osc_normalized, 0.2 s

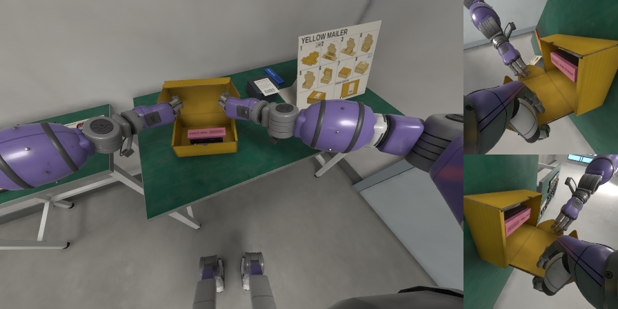R 589 -46 942, 94 2 -35, -2 100 0, 22, tips 16 31 122, 21 66 124, 4 71 124, -12 71 121. L 582 187 941, 94 5 -34, -5 100 0, 28, tips 16 -27 123, 21 -66 124, 4 -73 124, -12 -74 122. Base. Head -4 59. Camera 148 -5 1315, 51 -4 -86, -7 -100 0

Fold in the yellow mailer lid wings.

[-0.030, 0.025, 0.000, 0.000, -0.005, 0.013, 0.85, 0.000, 0.001, -0.006, 0.000, -0.001, -0.003, 0.000, 0.000, 0.000, 0.000, 0.000, 0.000, -0.024, -0.024, -0.001, -0.002, 0.003, -0.012, 0.82, -0.004, 0.002, 0.004, 0.000, -0.001, 0.002, 0.000, 0.000, 0.000, 0.000, 0.000, 0.000, 0.000, 0.000, 0.000, 0.000, 0.000]
